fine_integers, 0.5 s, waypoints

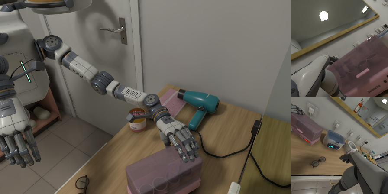R 530 18 211, 0 0 -100, 100 0 0, 96, tips 15 -12 123, 21 106 124, 4 106 125, -13 107 122, -28 104 102. L 711 378 95, 75 -10 -66, -66 7 -75, 96, tips 13 31 114, 22 -115 120, 4 -117 123, -13 -115 119, -29 -106 101. Camera 1017 107 643, -70 38 -61, 51 86 -4
53000,1788,21097,22209,22203,29,9600,1492,-1201,12307,2112,10563,12425,394,10632,12533,-1256,10667,12163,-2816,10435,10224,71115,37847,9478,-16354,18313,-8435,9600,1302,3063,11393,2207,-11459,12036,400,-11733,12289,-1287,-11452,11895,-2890,-10614,10114

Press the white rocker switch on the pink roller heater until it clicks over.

53111,1829,21019,22213,22209,2,9600,1492,-1200,12307,2113,10562,12425,393,10631,12533,-1256,10665,12164,-2816,10434,10224,71141,37746,7366,-16456,18537,-8260,9600,1367,3071,11353,2078,-11376,12121,386,-10348,12601,-1330,-10232,12263,-2916,-10737,10022
